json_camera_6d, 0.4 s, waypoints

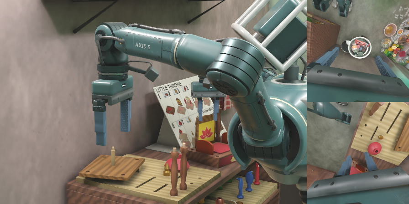R 185 52 1740, 0 98 21, -100 2 -7, 40. L -86 67 1118, -1 98 20, -36 18 -91, 110. Base. Camera 1403, 0 -98 -20
{"right": {"position": [0.185, 0.052, 1.740], "rotation": [0.071, 0.204, -0.976, -0.997, 0.018, -0.068], "gripper": 0.040}, "left": {"position": [-0.086, 0.067, 1.118], "rotation": [0.931, 0.078, -0.357, -0.365, 0.184, -0.913], "gripper": 0.110}, "base": [0.000, 0.000, 0.000]}

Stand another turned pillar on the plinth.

{"right": {"position": [0.098, 0.099, 1.612], "rotation": [0.063, 0.204, -0.977, -0.998, 0.009, -0.063], "gripper": 0.040}, "left": {"position": [-0.086, 0.067, 1.118], "rotation": [0.931, 0.078, -0.357, -0.365, 0.185, -0.912], "gripper": 0.110}, "base": [0.000, 0.000, 0.000]}
